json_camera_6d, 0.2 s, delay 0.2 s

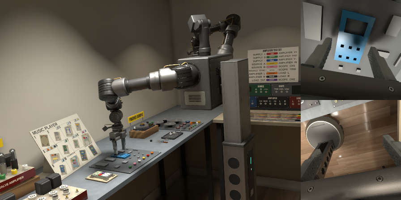R 356 -217 2245, 9 98 16, 55 -19 82, 110. L -182 300 1846, 9 98 16, 53 -19 83, 67. Base. Camera 623, -9 -98 -16
{"right": {"position": [0.356, -0.217, 2.245], "rotation": [-0.833, -0.015, 0.553, 0.546, -0.187, 0.817], "gripper": 0.110}, "left": {"position": [-0.182, 0.300, 1.846], "rotation": [-0.846, -0.010, 0.534, 0.526, -0.185, 0.830], "gripper": 0.067}, "base": [0.000, 0.000, 0.000]}

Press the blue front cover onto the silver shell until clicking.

{"right": {"position": [0.356, -0.217, 2.244], "rotation": [-0.833, -0.015, 0.553, 0.546, -0.187, 0.817], "gripper": 0.110}, "left": {"position": [-0.182, 0.302, 1.849], "rotation": [-0.846, -0.010, 0.534, 0.526, -0.187, 0.830], "gripper": 0.067}, "base": [0.000, 0.000, 0.000]}
